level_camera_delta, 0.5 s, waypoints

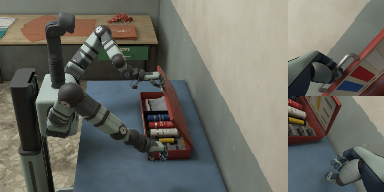R 84 977 1107, 15 99 8, 90 -17 41, 19, tips 12 23 104, 18 55 105, 4 55 106, -11 55 102. L 118 872 1540, 59 81 4, -80 59 -7, 0, tips 12 -39 103, 17 -44 105, 4 -39 104, -10 -39 102. Base. Camera 1132, 1 52 86, 100 -3 0

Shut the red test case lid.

R500500500t500499500i500500500m500500500r500500500 L515500501500500500500t502485493i500511496m500503498r500502499 B487500500
